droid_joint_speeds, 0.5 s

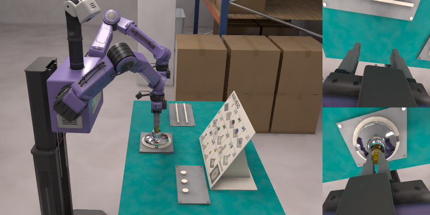R joints 137 0 49 104 -24 -61 84, 407 26 114, 0 0 -100, 0 -100 0, 12. L joints 169 45 5 121 -33 -73 49, 418 327 157, 0 0 -100, 0 -100 0, 66. Torso joints 716. Base. Camera 473 -1591 937, -3 91 -42, 100 4 2

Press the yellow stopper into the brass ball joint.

[-0.02, -0.01, -0.02, 0.00, -0.02, 0.03, -0.01, 1.00, 0.00, 0.00, 0.00, 0.00, 0.00, 0.00, 0.00, 0.30, 0.000, 0.000, 0.000, 0.000]
